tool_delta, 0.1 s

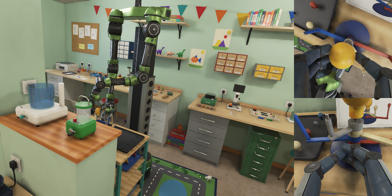R -307 649 1382, -31 37 -88, -94 0 33, 0, tips 0 -3 144, 12 5 146, -12 5 146. L -350 556 1351, 24 97 -4, -96 24 16, 41, tips 0 29 145, 12 -29 146, -12 -29 146. Base. Camera 1443, 3 29 96, 99 -11 0

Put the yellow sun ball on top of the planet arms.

R497500501500499500501t500501500i500499500m500499500 L500500504500500500485t500491498i500509498m500510498 B500500500
